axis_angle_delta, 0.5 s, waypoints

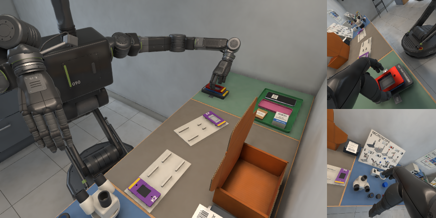R 508 -205 1104, 0 0 -100, 99 -17 0, 96, tips 15 -12 123, 21 106 124, 4 106 125, -13 107 122, -28 104 102. L 377 614 839, -1 0 -100, -19 98 0, 64, tips 15 -7 124, 24 -86 125, 6 -86 126, -10 -40 63, -22 -39 58. Base. Camera 948 -251 1438, -61 51 -61, 65 76 -2

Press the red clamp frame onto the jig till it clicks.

right position: 0.0 -0.1 0.0
left position: 0.2 -0.1 9.0; gripper: 6.4; thumb: 0.0 0.1 0.0; index: 0.0 0.0 0.0; middle: 0.0 0.0 0.0; ring: 0.0 0.0 0.2; little: 0.0 0.0 0.1
base: 0.0 0.0 0.0
